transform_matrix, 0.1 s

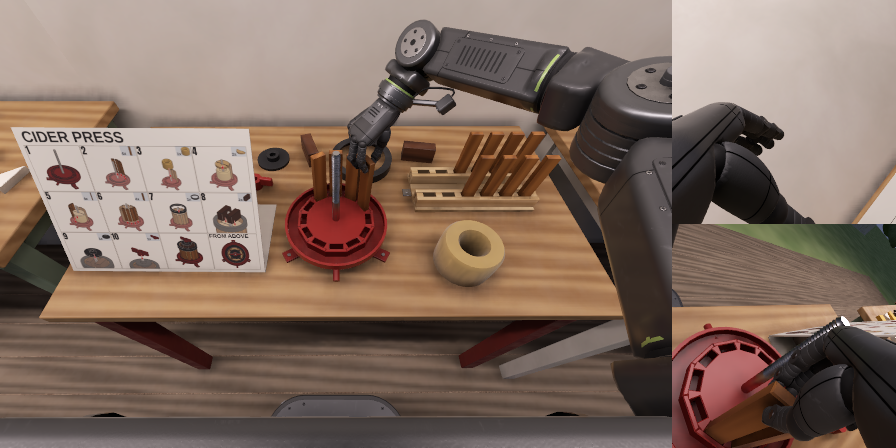R 546 -61 194, -1 0 -100, -53 85 1, 7, tips 12 29 105, 19 49 105, 5 49 105, -8 36 47, -18 35 43. L 450 404 419, 55 -27 -79, -71 34 -62, 81, tips 13 10 103, 18 -89 104, 3 -90 105, -11 -90 102, -24 -88 86. Base. Head 0 54. Camera 126 1 586, 58 0 -82, 0 -100 0
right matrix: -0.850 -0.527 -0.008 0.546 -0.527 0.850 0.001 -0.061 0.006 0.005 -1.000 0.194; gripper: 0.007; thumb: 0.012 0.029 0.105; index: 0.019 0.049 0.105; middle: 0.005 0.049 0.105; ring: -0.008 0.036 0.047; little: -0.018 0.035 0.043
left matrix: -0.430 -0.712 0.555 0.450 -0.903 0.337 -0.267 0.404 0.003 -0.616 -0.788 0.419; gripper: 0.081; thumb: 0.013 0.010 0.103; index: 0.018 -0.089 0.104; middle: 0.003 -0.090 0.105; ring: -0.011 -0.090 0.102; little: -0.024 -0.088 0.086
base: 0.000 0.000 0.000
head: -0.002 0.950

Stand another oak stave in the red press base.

right matrix: -0.850 -0.526 -0.016 0.548 -0.527 0.850 0.001 -0.060 0.013 0.009 -1.000 0.188; gripper: 0.000; thumb: 0.013 0.042 0.101; index: 0.018 0.042 0.103; middle: 0.005 0.043 0.103; ring: -0.008 0.037 0.047
left matrix: -0.430 -0.713 0.554 0.450 -0.903 0.336 -0.268 0.404 0.004 -0.616 -0.788 0.419
